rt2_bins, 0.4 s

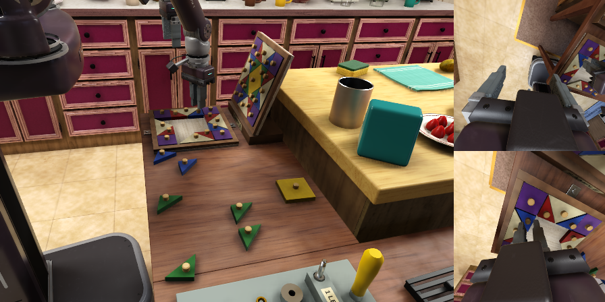R 462 57 58, 1 -1 -100, 41 -91 1, 18. L 450 284 196, 1 0 -100, 0 -100 0, 94. Base. Camera 132 -820 502, 37 74 -55, 91 -42 5

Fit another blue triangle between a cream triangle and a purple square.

0 100 75 132 128 127 128 185 128 128 128 128 128 128 0 128 128 128
